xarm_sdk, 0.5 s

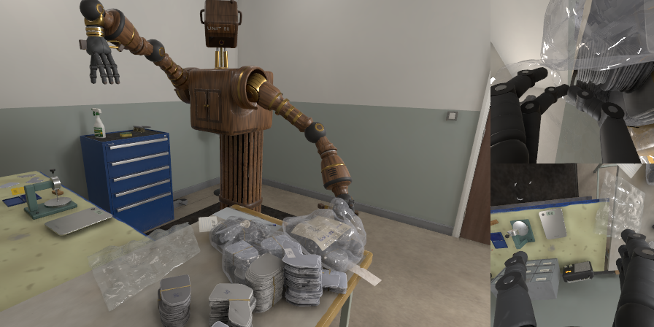R 685 5 562, -2 -1 -100, 2 100 -1, 126, tips 0 -75 145, 23 74 147, 0 74 147, -23 74 147. L 295 813 101, 94 32 9, 8 3 -100, 0, tips 0 2 142, 23 -42 147, 0 -10 147, -23 -61 147. Camera 1193 1117 547, -74 -61 -26, -64 77 1
right.set_servo_cartesian([685.4, 5.1, 562.2, -179.6, -1.3, 178.9])
right.set_gripper_position(850)
right.move_thumb(0.0, -75.3, 145.1)
right.move_index(23.0, 73.6, 146.7)
right.move_middle(0.0, 73.6, 146.7)
right.move_ring(-23.0, 73.6, 146.7)
left.set_servo_cartesian([295.2, 813.0, 100.5, -85.0, 0.2, -71.0])
left.set_gripper_position(0)
left.move_thumb(0.0, 2.4, 141.9)
left.move_index(23.0, -41.7, 147.1)
left.move_middle(0.0, -10.4, 146.5)
left.move_ring(-23.0, -60.8, 146.6)

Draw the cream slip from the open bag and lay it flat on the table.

right.set_servo_cartesian([685.5, 5.0, 562.5, -179.7, -1.3, 178.9])
left.set_servo_cartesian([267.5, 805.9, 103.7, -85.1, 0.0, -71.5])
left.move_thumb(0.0, -1.0, 140.4)
left.move_index(23.0, -43.9, 147.2)
left.move_middle(0.0, -4.4, 143.6)
left.move_ring(-23.0, -61.2, 146.5)
